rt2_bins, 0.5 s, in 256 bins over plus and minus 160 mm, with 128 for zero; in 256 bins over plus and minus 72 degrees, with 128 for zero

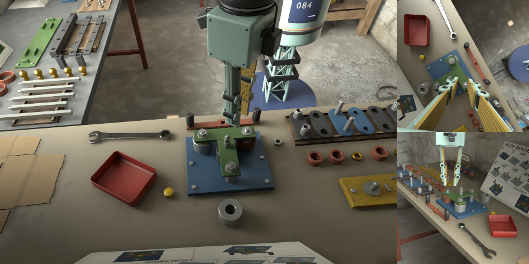R 758 -376 136, 0 1 -100, -80 61 1, 32. Camera 1179 -469 562, -65 0 -76, 6 100 -5

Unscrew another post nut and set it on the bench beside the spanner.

0 130 69 116 128 128 57 208
